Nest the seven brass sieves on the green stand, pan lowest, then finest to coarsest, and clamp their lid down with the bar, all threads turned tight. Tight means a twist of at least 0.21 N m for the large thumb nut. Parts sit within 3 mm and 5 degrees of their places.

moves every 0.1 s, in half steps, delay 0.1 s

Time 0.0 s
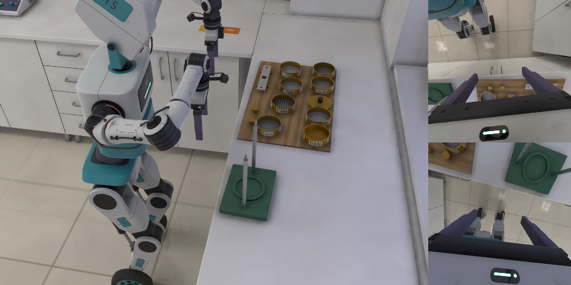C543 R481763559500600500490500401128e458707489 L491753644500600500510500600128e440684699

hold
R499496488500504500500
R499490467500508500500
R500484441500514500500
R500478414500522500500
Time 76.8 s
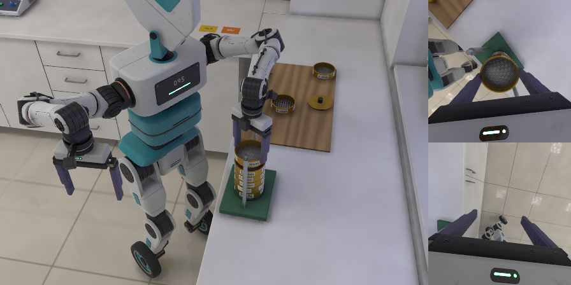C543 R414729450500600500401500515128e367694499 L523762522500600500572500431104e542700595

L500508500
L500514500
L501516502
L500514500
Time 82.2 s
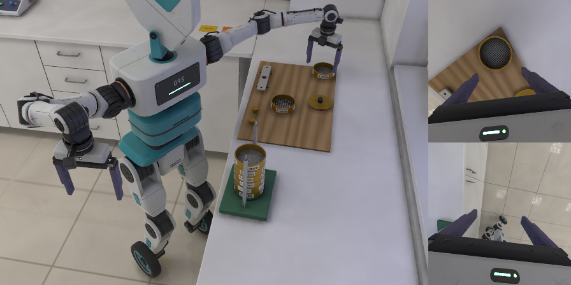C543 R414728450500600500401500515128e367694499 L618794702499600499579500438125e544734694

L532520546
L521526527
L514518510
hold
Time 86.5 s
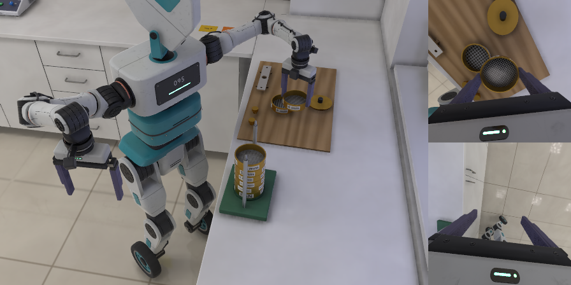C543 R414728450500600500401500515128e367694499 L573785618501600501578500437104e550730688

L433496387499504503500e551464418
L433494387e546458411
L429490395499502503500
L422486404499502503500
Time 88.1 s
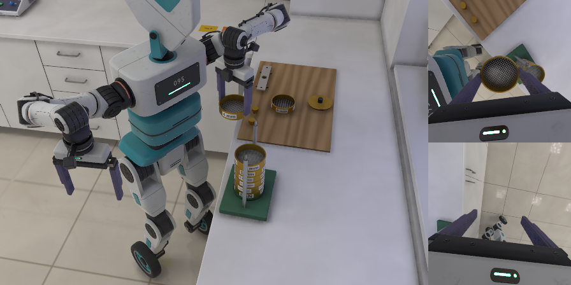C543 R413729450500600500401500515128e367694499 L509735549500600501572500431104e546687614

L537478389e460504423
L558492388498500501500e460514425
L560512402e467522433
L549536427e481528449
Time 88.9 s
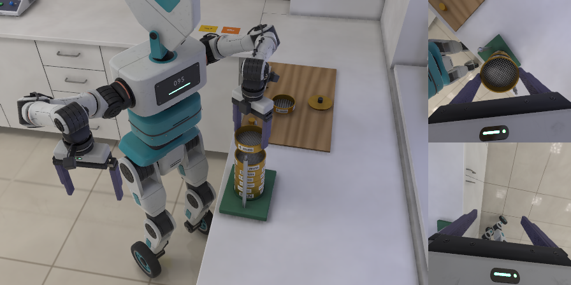C543 R414728450500600500401500515128e367694499 L523749522500600500572500431104e539696594

L501542502
L500518500
L500502500
hold
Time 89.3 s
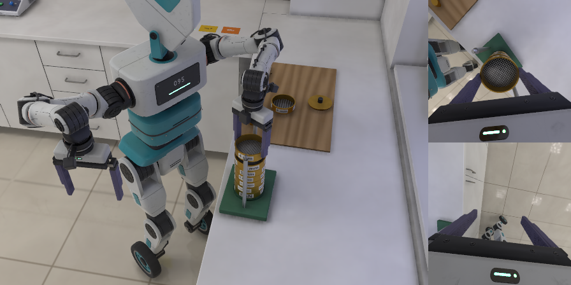C543 R414729450500600500401500515128e367694499 L523755522500600500572500431104e541699594

hold
L501506502
L501514502
L501518502
L501516502
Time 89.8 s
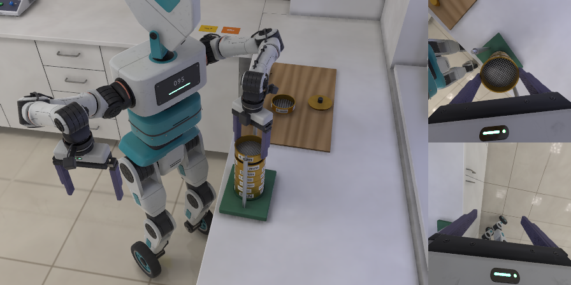C543 R414729450500600500401500515128e367694499 L523757522500600500572500431104e542700595

L500512500
L500510500
L500506500
hold
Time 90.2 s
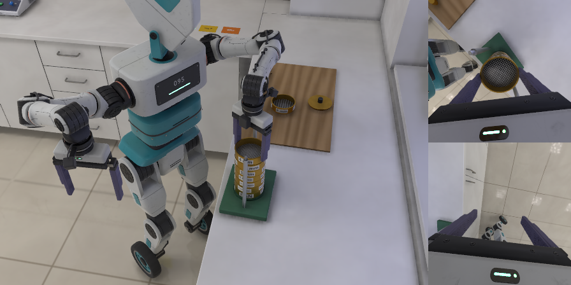C543 R414729450500600500401500515128e367694499 L523760522500600500572500431104e543701595

hold
L500502500500500500514
hold
hold
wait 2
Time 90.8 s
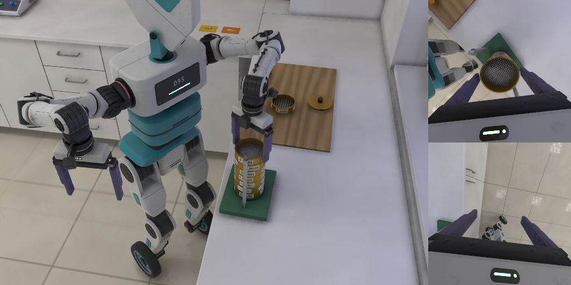C543 R414729450500600500401500515128e367694499 L523760523500600500572500431118e543701594

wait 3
L500480500
L500454500
L500422500e477464499
L505402509e474456504
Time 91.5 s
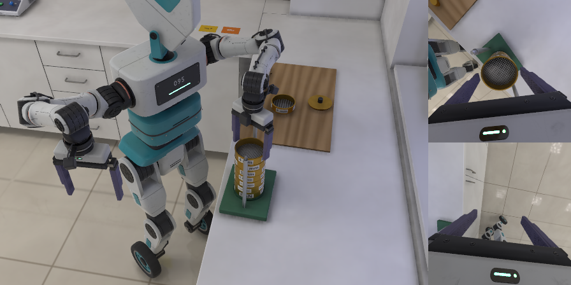C543 R414728450500600500401500515128e367694499 L523750522500600500572500431118e540697594

L520422546e506464538
L534456584
L547482604
L550502612
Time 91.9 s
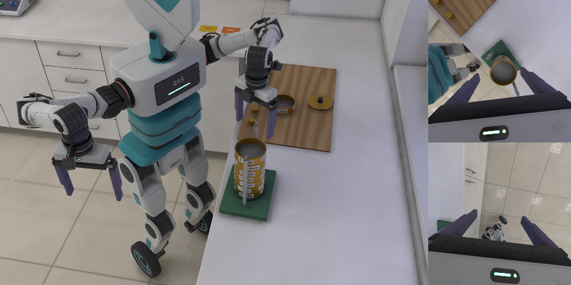C543 R414729450500600500401500515128e367694499 L529738535500600500572500431118e547692608

L547522611e555516608
L543538606e546524607
L540560596502502499500e541540598
L537582587502504499500e536552589
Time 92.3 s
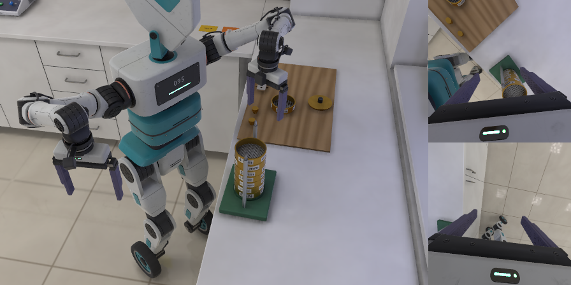C543 R414729450500600500401500515128e367694499 L540746561501600499572499430118e558698632

L531596574503504501500e528554579
L528600566503504501503e519554571
L529596568e512554574
L531590574502504499500
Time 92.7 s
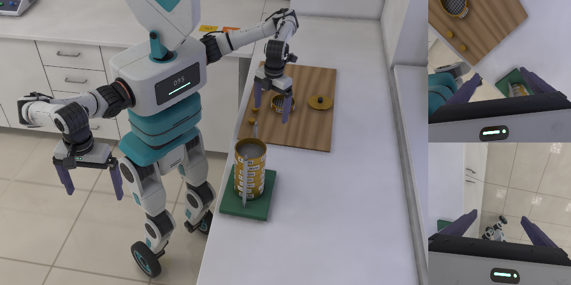C543 R414729450500600500401500515128e367694499 L546765575500600500570500428119e562710650

L535578585500504500500
L540566594500504500500
L544548601502504499500
L545534605503504501500
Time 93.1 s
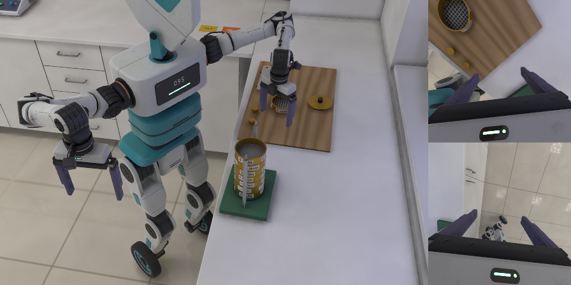C543 R414728450500600500401500515128e367694499 L556783597500600500567499426121e559723672

L547520609500504500503
L547512611
L545514611502502499500
L542518602504504499500
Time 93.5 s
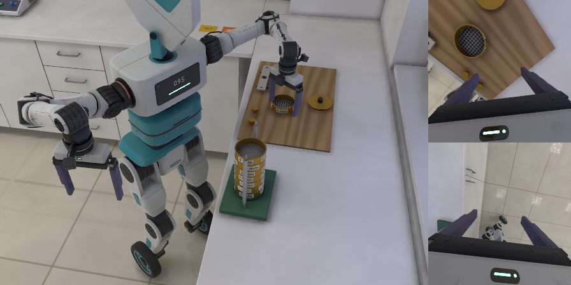C543 R414728450500600500401500515128e367694499 L566787622500600499565499424122e545733693

L531524568
L518528534
L506520513e491512505
hold
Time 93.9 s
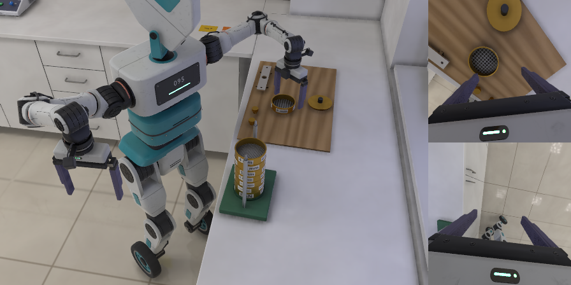C543 R414729450500600500401500515128e367694499 L570792632500600500564500423124e539737699

L502500499500500500500
hold
hold
B500500501
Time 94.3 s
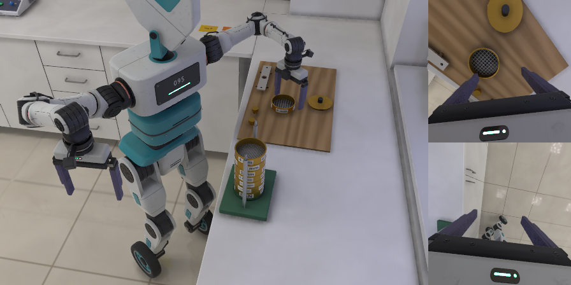C543 R414729450500600500401500515128e367694499 L570792632500600500564500423124e539737699

B500500511
B500500527
R503500501 L501500502 B500500537
R504500501 B500500534
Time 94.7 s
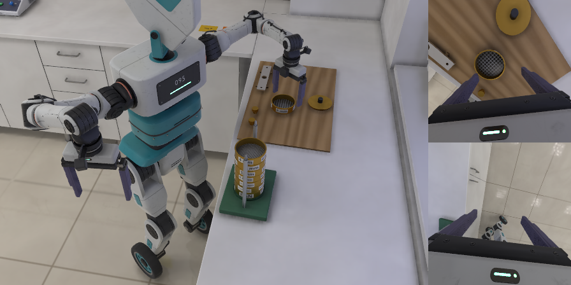C543 R425729449500600500400500508128e375694494 L568792641500600500570500428124e533737706

B500500519
R496500499
R496500499
L500500498
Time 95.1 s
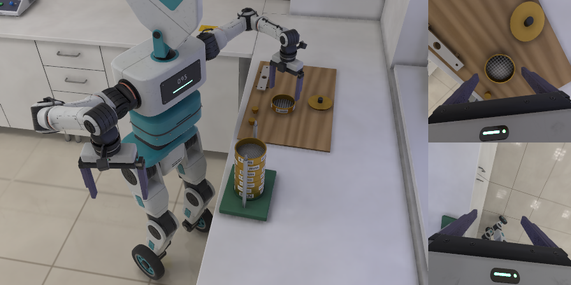C543 R430729448500600500400500505128e379694492 L567792646500600500572500431124e529737709

hold
hold
hold
L500516500
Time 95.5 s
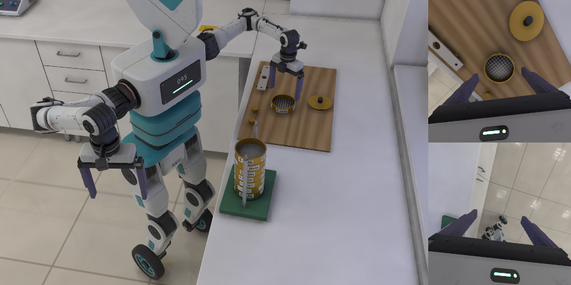C543 R430728448500600500400500505128e379694492 L567792645500600500572500430124e530737709

L500532500
L498546500
L498552500
L500548502
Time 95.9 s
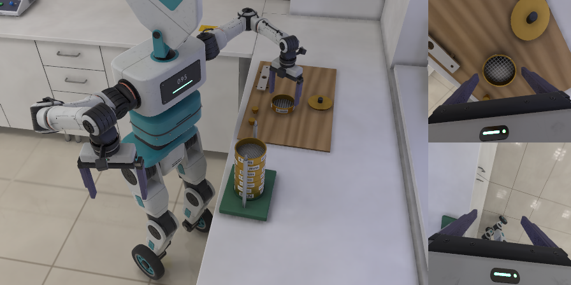C543 R430728448500600500400500505128e379694492 L567801645500600500572500431124e529737710

L500538502
L500520500
L500506500
hold
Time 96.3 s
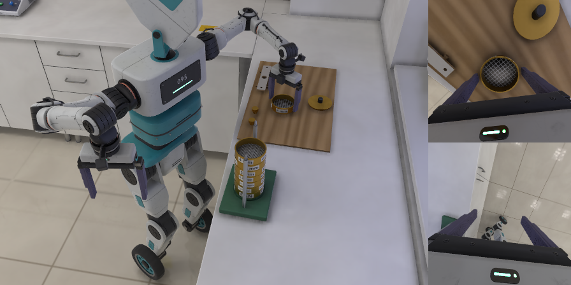C543 R430728448500600500400500505128e379694492 L567807646500600500572500431124e528737710

L500500500500500500469
hold
hold
hold
hold
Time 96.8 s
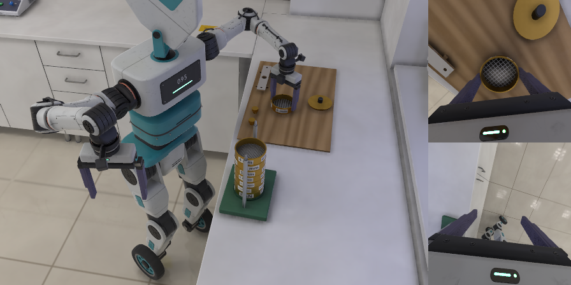C543 R430728448500600500400500505128e379694492 L567807646500600500572500430104e529737710

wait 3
L500478500
L499454496
L493430479
L486414456
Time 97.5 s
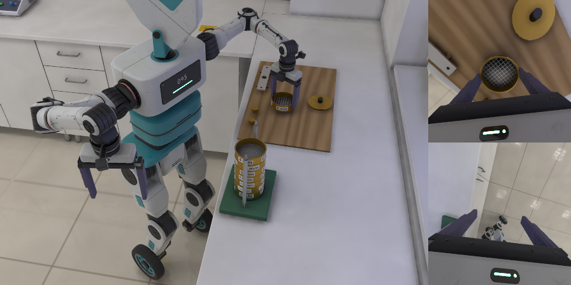C543 R430728448500600500400500505128e379694492 L567800645500600500572500431104e530736709

L479434423
L472464393
L468478382
L465482381e568450411
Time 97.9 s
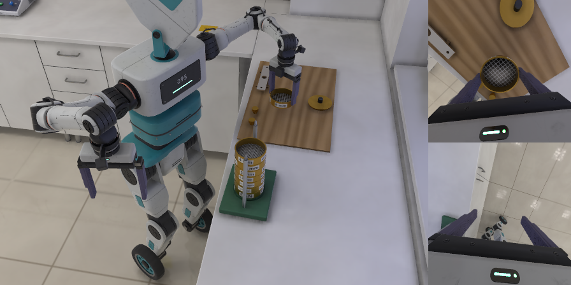C543 R430728448500600500400500505128e379694492 L562787626500600501572500431104e545728695

L468480382e560448403
L469470386e549448399
L463454398e536454404
L458436413e521450418
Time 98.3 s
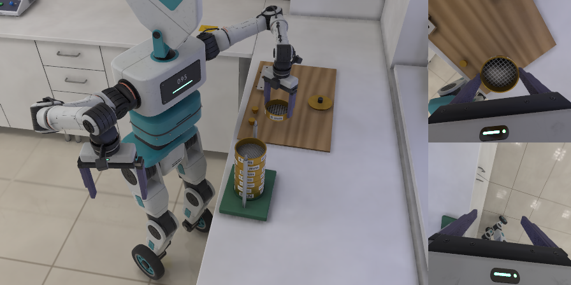C543 R430728448500600500400500505128e379694492 L554782601500600501572501430104e556717672

L440434423
L422442427
L412452427
L410456426e490450408
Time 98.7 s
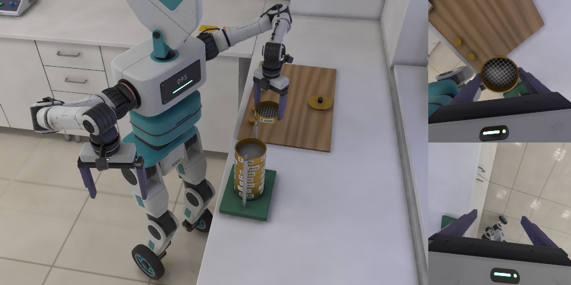C543 R430728448500600500400500505128e379694492 L539768584501600501572500431104e558706653

L410458426e481448406
L410460426e473454406
L410460426e465458405
L410462426e457462407
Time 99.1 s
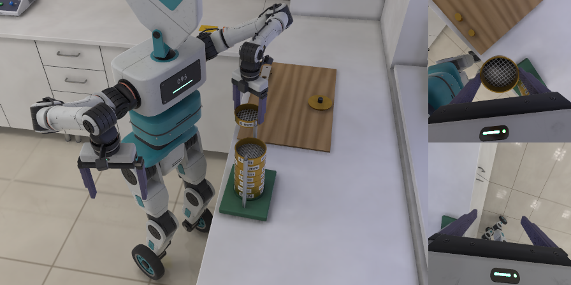C543 R430729448500600500400500505128e379694492 L517758565500600501572500431104e551695631

L411460423e449464409
L415460420e441470411
L437462411e438480415
L472466402e442492423
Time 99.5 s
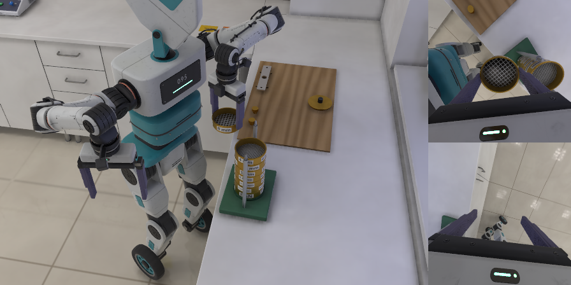C543 R430728448500600500400500505128e379694492 L500750550500600501572501431104e538688610

L528476406e463508443
L578488419e486522462
L604496432e496528472
L604502442e494526473
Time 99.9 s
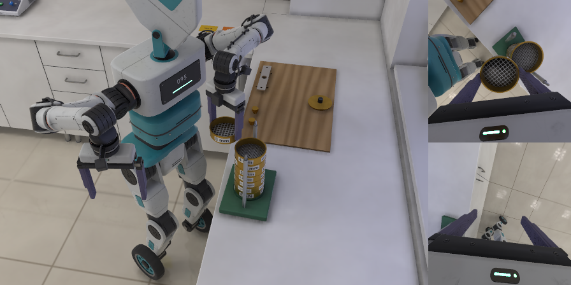C543 R430729448500600500400500505128e379694492 L508746530499600501572501430104e532692599

L581508460e495522479
L552514476e499516488
L526510490
L512502499
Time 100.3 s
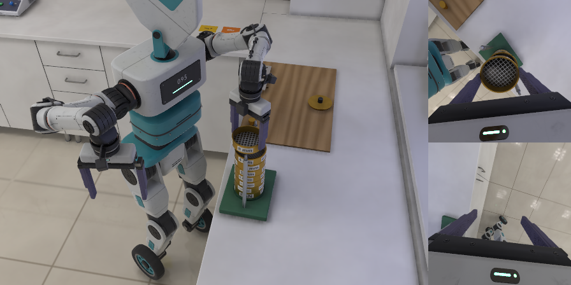C543 R430728448500600500400500505128e379694492 L522748522499600501572501431104e531696595

hold
hold
L502508500
L502516500
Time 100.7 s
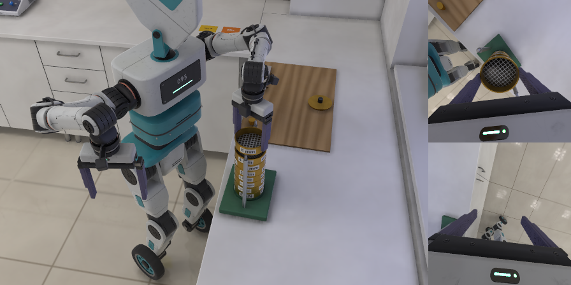C543 R430728448500600500400500505128e379694492 L523748522500600500572500430104e532696595

L502518502
L502516502
L500514500
L500512500
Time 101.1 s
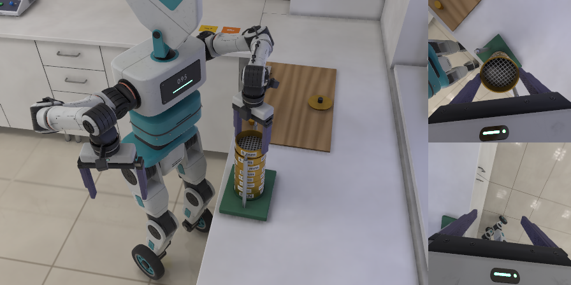C543 R430728448500600500400500505128e379694492 L523752522500600500572500431104e533698596

L500506500
hold
hold
L500502500500500500514
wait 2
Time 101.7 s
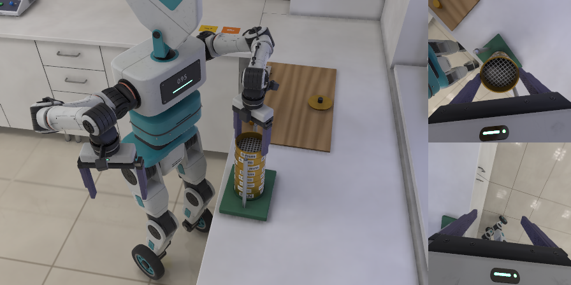C543 R430728448500600500400500505128e379694492 L523753522500600500572500430104e533698595

hold
hold
hold
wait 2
L500478500
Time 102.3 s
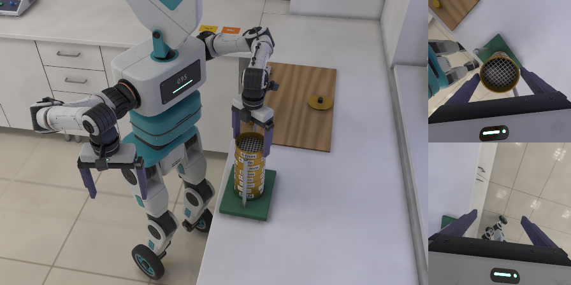C543 R430728448500600500400500505128e379694492 L523753522500600500572500430118e533698596

L503454503
L513434522
L531430546e511464541
L552454577e541470573
